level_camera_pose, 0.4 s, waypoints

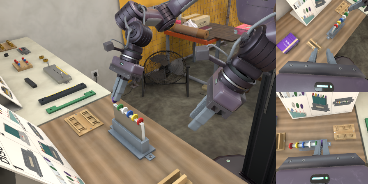R -100 395 649, -41 85 -33, -63 0 78, 4. L 108 343 438, -52 84 14, 26 0 96, 30. Base. Camera 1402, -4 51 86, 100 7 0
R475599412459585467437500578004 L527586360448584514526500596030 B500500500

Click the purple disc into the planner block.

R475601412459585467437500578000
